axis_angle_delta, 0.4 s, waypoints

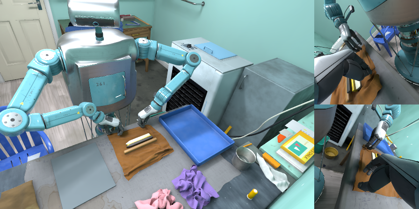R 287 -42 35, 2 4 -100, 42 91 4, 36, tips 15 21 125, 21 72 126, 4 72 125. L 306 136 34, 1 -3 -100, 2 100 -3, 0, tips 12 -51 120, 20 -47 123, 4 -53 125. Base. Camera 945 -253 814, -62 46 -64, 53 84 9

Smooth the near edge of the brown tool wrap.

right position: 0.2 -0.5 0.0; rotation: 0.00 0.01 -1.00 9.1; gripper: 3.6; thumb: 0.0 0.0 0.0; index: 0.0 0.0 0.0; middle: 0.0 0.0 0.0
left position: 0.0 0.0 0.0; thumb: 0.1 0.9 0.2; index: 0.3 -0.5 0.4; middle: 0.0 0.0 0.1
base: 0.0 0.0 0.0
